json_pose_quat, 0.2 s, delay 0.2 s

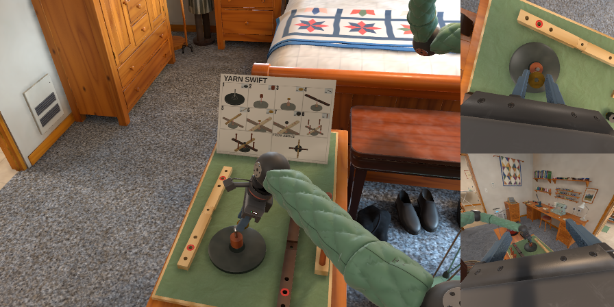R 595 -43 668, 37 93 -7, 90 -33 28, 110. L 746 519 141, 36 15 -92, 38 -92 0, 32. Camera 365 1142 964, 42 -66 -62, -86 -50 -6
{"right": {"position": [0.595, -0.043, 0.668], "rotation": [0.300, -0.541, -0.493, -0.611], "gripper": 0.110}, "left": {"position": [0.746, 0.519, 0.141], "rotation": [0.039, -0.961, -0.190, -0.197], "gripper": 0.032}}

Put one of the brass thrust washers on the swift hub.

{"right": {"position": [0.595, -0.043, 0.667], "rotation": [0.300, -0.541, -0.493, -0.612]}, "left": {"position": [0.766, 0.526, 0.133], "rotation": [0.039, -0.961, -0.190, -0.196], "gripper": 0.023}}
